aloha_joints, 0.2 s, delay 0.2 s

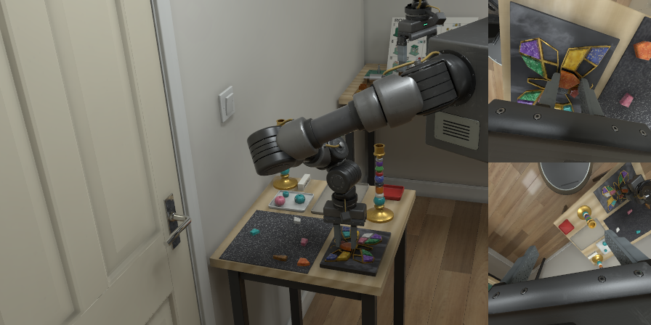R joints 133 8 -86 126 -69 39 -143, 315 -32 484, 0 0 -100, 0 100 0, 110. L joints 63 44 -108 124 -69 -36 107, 309 276 39, 0 0 -100, 85 52 0, 32. Torso joints 855. Camera -698 1339 989, 73 -54 -42, -62 -78 -9
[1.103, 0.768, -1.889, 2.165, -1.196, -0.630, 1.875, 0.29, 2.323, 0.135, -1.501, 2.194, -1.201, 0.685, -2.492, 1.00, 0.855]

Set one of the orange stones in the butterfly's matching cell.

[1.078, 0.768, -1.887, 2.133, -1.168, -0.642, 1.835, 0.23, 2.322, 0.135, -1.501, 2.194, -1.201, 0.685, -2.492, 1.00, 0.855]
